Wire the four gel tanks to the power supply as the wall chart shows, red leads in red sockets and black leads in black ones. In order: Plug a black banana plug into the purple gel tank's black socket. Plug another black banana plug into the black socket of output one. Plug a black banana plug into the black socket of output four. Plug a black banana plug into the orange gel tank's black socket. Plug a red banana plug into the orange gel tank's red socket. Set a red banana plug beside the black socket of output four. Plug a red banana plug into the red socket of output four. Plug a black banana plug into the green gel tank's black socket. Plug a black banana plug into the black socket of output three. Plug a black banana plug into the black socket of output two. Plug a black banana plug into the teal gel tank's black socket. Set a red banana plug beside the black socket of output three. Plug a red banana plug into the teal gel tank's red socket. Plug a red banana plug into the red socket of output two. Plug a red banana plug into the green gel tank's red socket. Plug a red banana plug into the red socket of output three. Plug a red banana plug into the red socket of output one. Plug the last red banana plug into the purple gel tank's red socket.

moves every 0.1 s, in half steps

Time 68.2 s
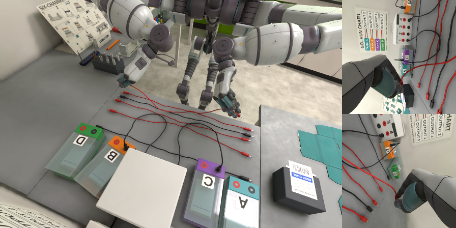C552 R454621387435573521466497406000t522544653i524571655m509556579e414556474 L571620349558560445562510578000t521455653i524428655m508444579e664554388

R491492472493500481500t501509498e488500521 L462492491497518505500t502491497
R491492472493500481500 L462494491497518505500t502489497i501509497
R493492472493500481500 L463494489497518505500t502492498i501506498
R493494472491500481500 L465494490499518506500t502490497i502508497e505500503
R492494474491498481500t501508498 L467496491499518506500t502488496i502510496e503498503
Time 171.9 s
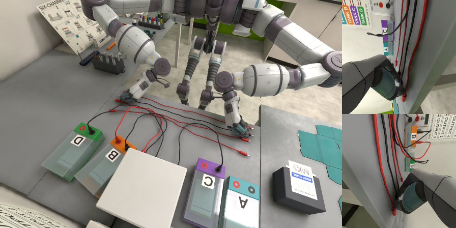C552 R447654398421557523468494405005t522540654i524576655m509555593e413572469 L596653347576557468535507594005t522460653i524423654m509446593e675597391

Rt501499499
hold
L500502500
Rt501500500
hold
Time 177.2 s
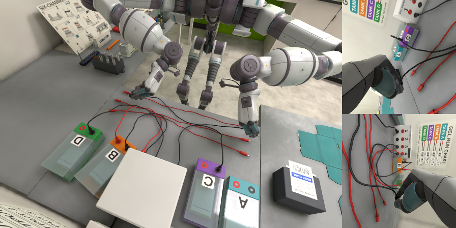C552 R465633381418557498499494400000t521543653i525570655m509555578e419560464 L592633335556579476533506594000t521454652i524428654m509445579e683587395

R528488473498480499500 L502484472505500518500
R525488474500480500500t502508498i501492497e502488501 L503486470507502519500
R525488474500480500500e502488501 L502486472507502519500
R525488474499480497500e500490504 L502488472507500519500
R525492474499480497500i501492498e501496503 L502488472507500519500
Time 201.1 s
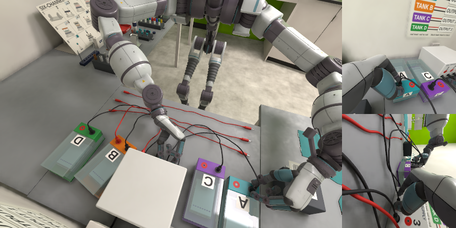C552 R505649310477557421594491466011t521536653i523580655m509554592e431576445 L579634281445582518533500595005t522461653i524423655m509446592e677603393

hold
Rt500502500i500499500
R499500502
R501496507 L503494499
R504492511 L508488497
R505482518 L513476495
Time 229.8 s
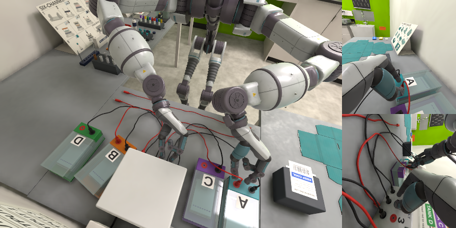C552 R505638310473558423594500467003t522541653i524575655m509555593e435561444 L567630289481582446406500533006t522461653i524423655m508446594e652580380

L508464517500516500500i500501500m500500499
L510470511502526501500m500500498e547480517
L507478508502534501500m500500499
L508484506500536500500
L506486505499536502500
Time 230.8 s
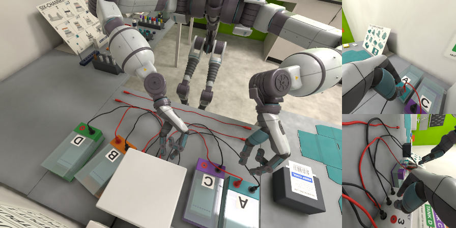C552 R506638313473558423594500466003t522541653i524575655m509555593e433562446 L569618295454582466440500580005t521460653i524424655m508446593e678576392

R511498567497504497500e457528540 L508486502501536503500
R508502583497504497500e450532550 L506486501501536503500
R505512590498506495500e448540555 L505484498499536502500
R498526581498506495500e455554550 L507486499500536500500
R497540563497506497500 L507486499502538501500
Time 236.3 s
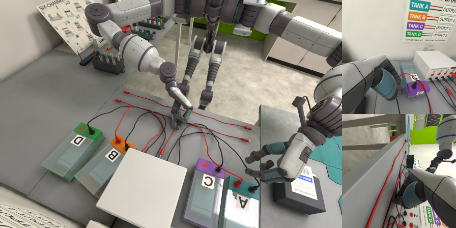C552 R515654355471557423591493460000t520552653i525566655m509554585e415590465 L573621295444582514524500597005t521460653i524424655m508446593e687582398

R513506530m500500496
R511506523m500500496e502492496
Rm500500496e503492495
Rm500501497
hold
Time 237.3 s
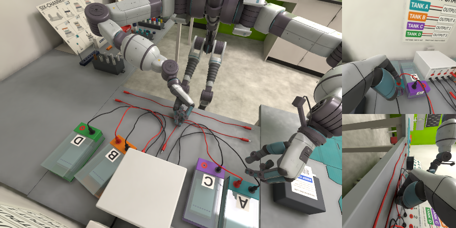C552 R517654358471557423591493460000t520551653i525566655m509556578e415590466 L573621295444582514524500597005t521460653i524424655m508446593e687582398

hold
R501506503
R507506508
R513504515
R518504519
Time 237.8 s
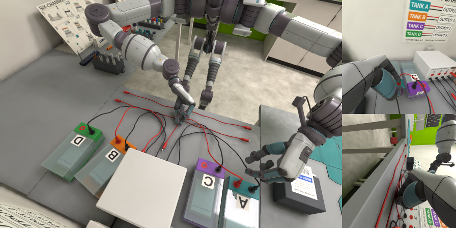C552 R518654360471557423591493460000t520552653i525566655m509556578e415591466 L573621295444582514524500597005t521460653i524424655m508446593e687582398

R519504520
R518504519502500501500
R518504519
R517504521
R515504525
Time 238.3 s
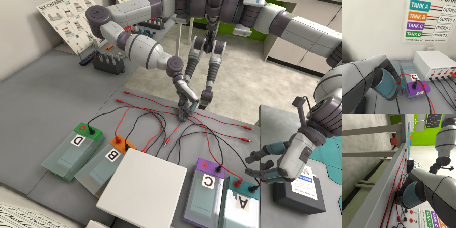C552 R523654366470557423591494460000t520551653i525566655m509556578e416592465 L573621295444582514524500597005t521460653i524424655m508446593e687582398

R515504525
R514504526e502500496
R514504526
R513504524
R509504515 L500500500
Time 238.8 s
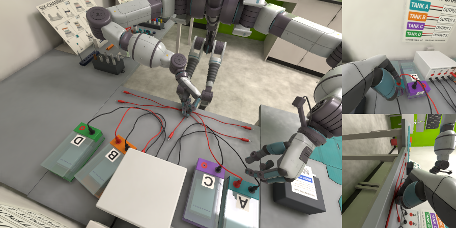C552 R527654372471557423591493460000t520552653i525566655m509556578e416594464 L573621295444582514524500597005t521460653i524424655m508446593e687582398

hold
R500504500
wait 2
R500502500
R500500500t502506498i501493498m500500503
R500498500t502496499i500503499m500500507
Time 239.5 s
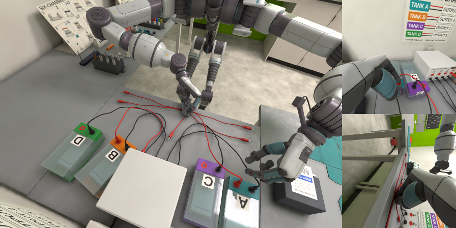C552 R527654373470557424591494460000t520551653i525566655m509556579e416594464 L573621295444582514524500597005t521460653i524424655m508446593e688582398

R500496500t501489500i499510500m500499513
R500490500t501489500i499512500m500498510
R498482499i499508500m500500507
R498472499t500497500
R497464497
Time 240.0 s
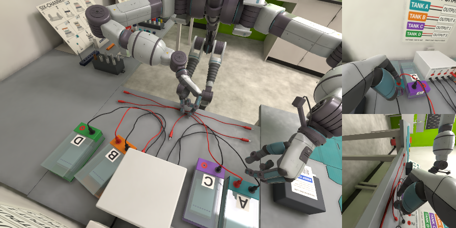C552 R527650373470557424591494460005t522540653i524576655m509554593e416591464 L573621295444582514524500597005t521460653i524424655m508446593e688582398

R492458483500504500500e500462496
R482456467500506500500e503458495
R470464446500508500500e503464495
R459478431500508500500e503472495
R455488422500508500500
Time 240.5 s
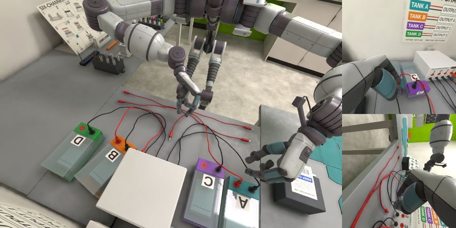C552 R521640362466557425589494455005t522540653i524576655m509555593e416582463 L573621295444582514524500597005t521460653i524424655m508446593e688582398

R457494423500508500500
R461502431500508500500
R467508443500506500500e508498488
R478518461500504500500
R488524479
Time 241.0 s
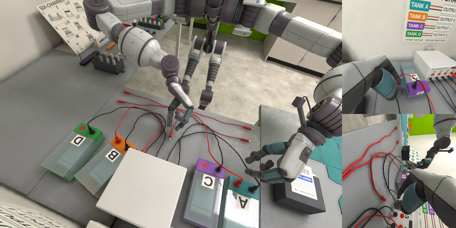C552 R511642345462558428586494450005t521540653i524576655m509555593e419581460 L573621295444582514524500597005t521460653i524424655m508446593e688582398

R494520493
hold
R500500500
hold
R500502500500498500500
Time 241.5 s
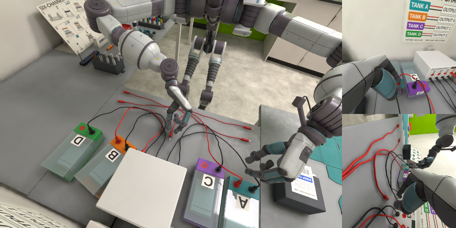C552 R510644344462558428586494450005t521540653i524576655m509555593e419583460 L573621295444582514524500597005t521460653i524424655m508446593e688582398

R498510504500488500500
R496516505500478500500
R493518506500474500500
R493520506500474500500
R496520505500474500500
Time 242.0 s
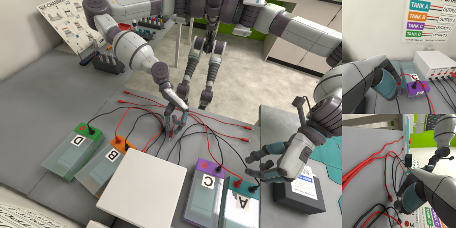C552 R510648345475557422594494466005t522540653i524576655m509555593e415583465 L573621295444582514524500597005t521460653i524424655m508446593e687582398

R496520505501474498500
R497522503501484498500
R497524501
R500522500
R501514498
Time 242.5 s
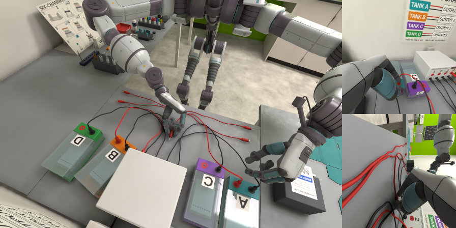C552 R510654345485558420597493477005t521540653i524576655m509555593e414584467 L573621295444582514524500597005t521460653i524424655m508446593e688582398

R500508500
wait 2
R500502500
R500500500t502500500i500499500
hold
R500500500t503500501
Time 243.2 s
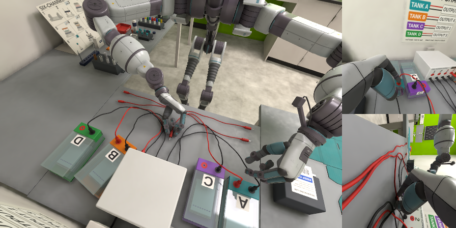C552 R510654345485558420597494477005t520540653i524576655m509555593e414584466 L573621295444582514524500597005t521460653i524424655m508446593e688582398

hold
hold
hold
hold
Rt501503500i500499500
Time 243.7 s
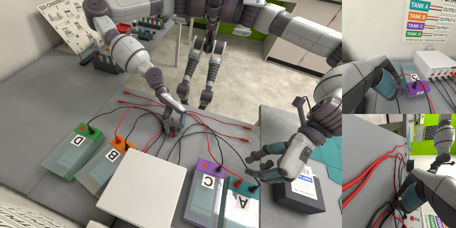C552 R510654345485558420597494477004t521540654i524576655m509555593e414584466 L573621295444582514524500597005t521460653i524424655m508446593e688582398

Rt501506499i501496500
Rt501507499i501495500
Rt501506500i501495500
Rt501502499i500497499
Rt501508497i501492497m500500497
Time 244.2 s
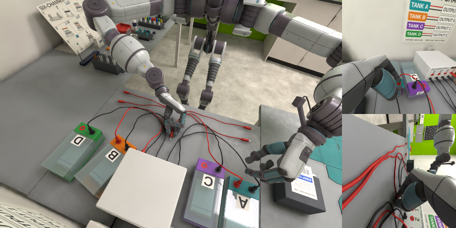C552 R510654345485558420597493477000t521544654i524573655m509555593e414584467 L573621295444582514524500597005t521460653i524424655m508446593e688582398

Rt502514495i502487495m500499496
Rt502510497i502490497m500499496
Rt502511497i502489497m500500496
Rt502512496i502488496m500500496
Rt502514495i502486495m500500496
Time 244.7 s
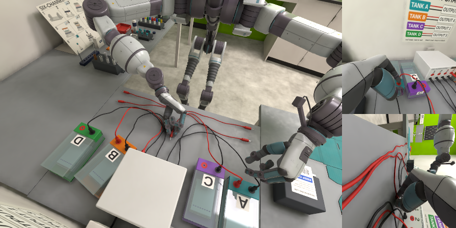C552 R510654345485558420597493477000t521546653i524572655m509554587e414584466 L573621295444582514524500597005t521460653i524424655m508446593e688582398

Rm500500496
Rm500500496
R500500500m500500496
R500496500
R499490502t502511497i502489496m500501497
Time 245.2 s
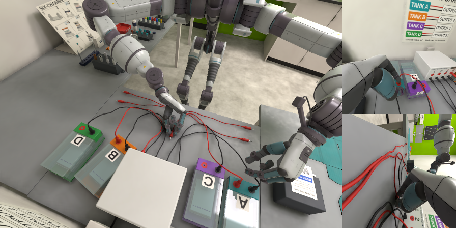C552 R510654345485558420597493477000t521546653i524572655m509554581e414584466 L573621295444582514524500597005t521460653i524424655m508446593e688582398

R501486503t501506498i501494498
R501484503t501505499i501495499
R501488503
Ri501494498
hold
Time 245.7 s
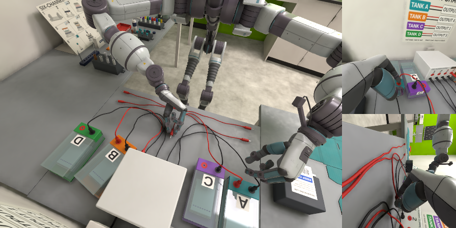C552 R510651346485558420597494477000t521545653i524572655m509555579e414582467 L573621295444582514524500597005t521460653i524424655m508446593e688582398

hold
hold
R499488493
R499476488e506468492
R500470485499502502500
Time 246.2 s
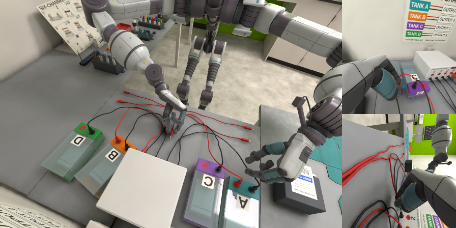C552 R510649345485558420597493477000t521545653i524572655m509555579e415579466 L573621295444582514524500597005t521460653i524424655m508446593e688582398

R502470481501504503500
R502476477501504503500
R501476474501504503500t502507498
R499480473t502506498i501495498
R500482471501504503500
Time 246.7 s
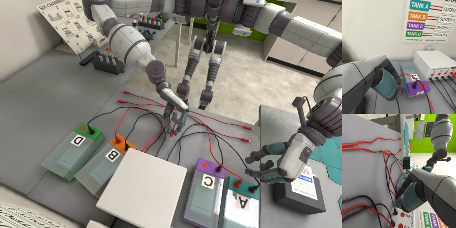C552 R510641338481558420596496474000t521545653i524572655m509555579e418570461 L573621295444582514524500597005t521460653i524424655m508446593e687582398

R501486470501504503500
R501488470501504503500
R499492469501504503500
R499494469499504502500
R499494469499504502500
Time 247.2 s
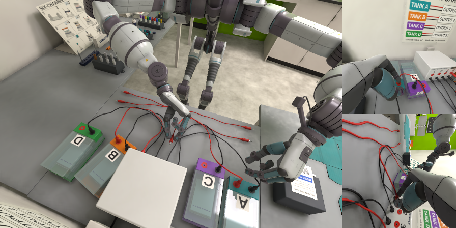C552 R510639330477558422596498470000t521545653i525572654m509555579e423566455 L573621295444582514524500597005t521460653i524424655m508446593e687582398

R497496468501504503500
R497496468501504503500
R496500470
R496500470499502502500
R495500469499504502500
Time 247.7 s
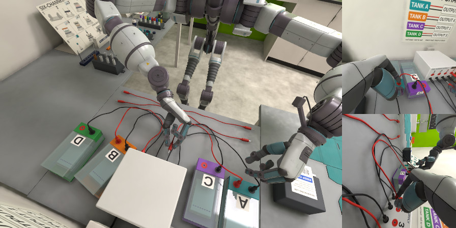C552 R508638321474557423595500468000t521545653i525572654m509555579e428564450 L573621295444582514524500597005t521460653i524424655m508446593e688582398

R495502469
R495502469
R492502470
R494504475
R497502488
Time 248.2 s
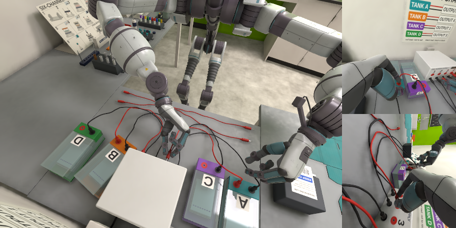C552 R507639313472557423594500466000t521545653i525572654m509555579e433563446 L573621295444582514524500597005t521460653i524424655m508446593e687582398

R497500497
hold
hold
R497502497504500500500
R493502490507500499500
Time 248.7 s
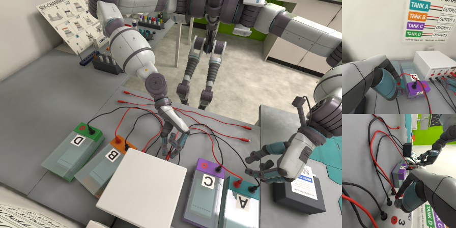C552 R506639312472558424594501466000t522545653i525572654m509555579e434562445 L573621295444582514524500597005t521460653i524424655m508446593e688582398

R496498489t500507498i500494498
R497502492t500506499i500495499
R496500494
R497500497
R499500497t501506498i501493498
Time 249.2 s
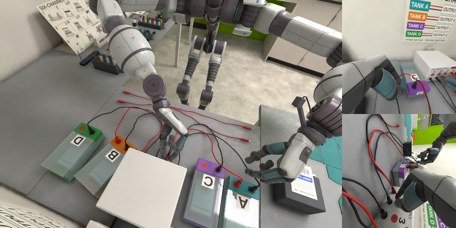C552 R505639310473560425594501466000t521545653i524573655m509555579e436559444 L573621295444582514524500597005t521460653i524424655m508446593e687582398

R499500497
R499500497
hold
hold
R498500499
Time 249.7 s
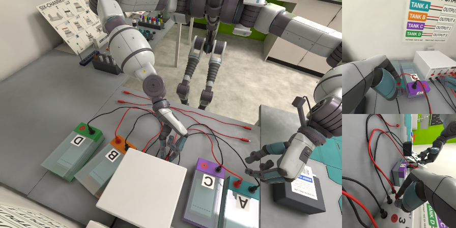C552 R505639310473560425594501466000t521545653i524573655m509555579e436559443 L573621295444582514524500597005t521460653i524424655m508446593e687582398

R499500497
R499500497
R499500497
hold
R499500497
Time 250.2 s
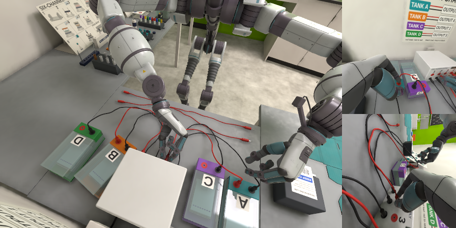C552 R505639309473560425594501466000t521545653i524573655m509555579e436559443 L573621295444582514524500597005t521460653i524424655m508446593e688582398

hold
R499500497t501507498i501493498
Rt501508498i501491498
Rt501510497i502489497
Rt501512496i502488496
Rt501514495i502487495
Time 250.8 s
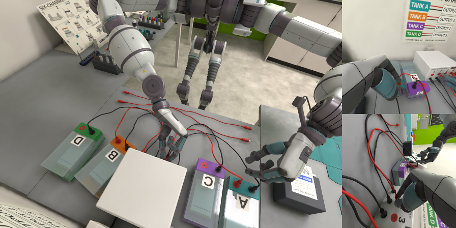C552 R505639309473560425594501466000t521545653i524572655m509555579e437558443 L573621295444582514524500597005t521460653i524424655m508446593e688582398

Rt502515495i502486495
R499500497
hold
R498502495
R498502495
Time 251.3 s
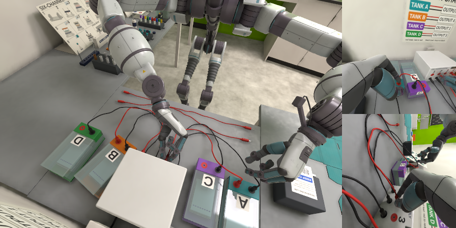C552 R505639309473560425594501466000t521546653i524571655m509555579e437558443 L573621295444582514524500597005t521460653i524424655m508446593e688582398

hold
R498500495
R498502495
R498502495
hold
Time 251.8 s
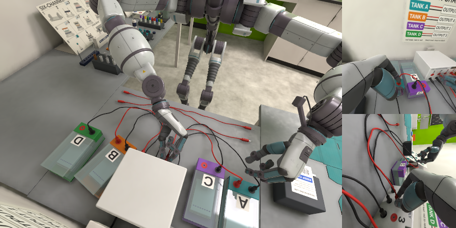C552 R505639309473560425594501466000t521546653i524571655m509555579e437558443 L573621295444582514524500597005t521460653i524424655m508446593e688582398

hold
hold
R496502494
hold
R497502492
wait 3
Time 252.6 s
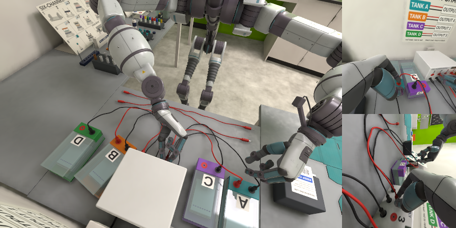C552 R504639308473560425594501466000t522546653i524571655m509555579e437558442 L573621295444582514524500597005t521460653i524424655m508446593e687582398

hold
R500502500t501511497i502489497
R499502502t500504499i500496499
R501504503498500499500t500499500i500500499
R502506501i500501500
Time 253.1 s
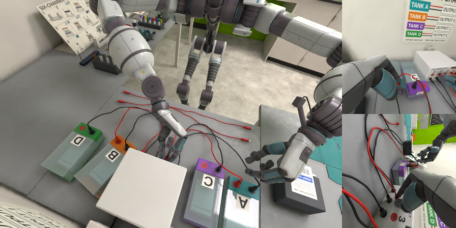C552 R504639308473559424594500466000t521544653i524573655m509555579e437559443 L573621295444582514524500597005t521460653i524424655m508446593e687582398

R502506501497500501500t501499500
R502506501497500503500i500501500
R502506501497500501500t501499500
Ri500501499
hold
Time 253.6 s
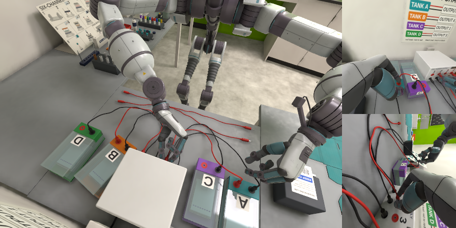C552 R505640308472558423594500466002t521542653i524574654m509555579e435563443 L573621295444582514524500597005t521460653i524424655m508446593e687582398

Rt501501499
Rt501500500i499501501m499499514
Rt500499500i500499501
Ri500497501
Ri501495500
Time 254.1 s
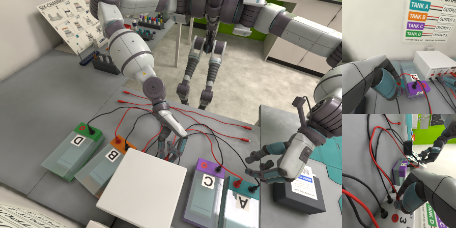C552 R505640308472558423594500466002t522541653i524573655m508554592e435563443 L573621295444582514524500597005t521460653i524424655m508446593e688582398

Ri501494500
Ri500498499
Rt501514496i502486495m500500498
Rt503529490i505473488m501499496
Rt505538483i507464481
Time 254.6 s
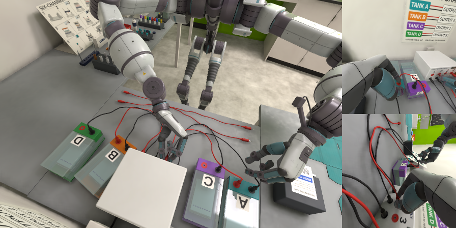C552 R505640308472558423594500466000t521543653i524569655m509554590e435563443 L573621295444582514524500597005t521460653i524424655m508446593e688582398

R500500500m500500496
R499500497i507464481m500500496
R497500492m500500496
R495498487m500500496
R492500483
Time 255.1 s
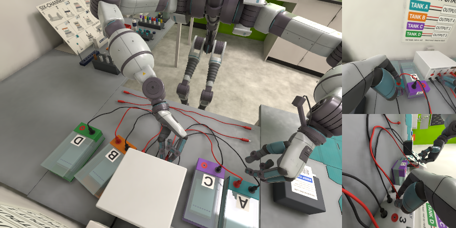C552 R504640308472558423594500466000t522544652i525570655m509554584e436563443 L573621296444582514524500597005t521460653i524424655m508446593e687582398

R490502478m500500496
R487500476
R484502473
Rm500501498
hold
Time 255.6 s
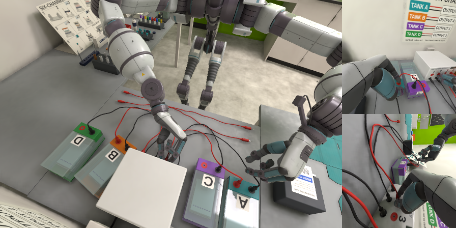C552 R504640306473558423594500467000t522544652i525569655m509555579e437561442 L573621296444582514524500597005t521460653i524424655m508446593e688582398

R489504482
hold
Rt503528489i504472487m500501500
R492504490t501510497i501490496m500501500
R497504497t500499500i499500500m500499500
R500504500i499500500m500499500
R502504505t500499500i500500499
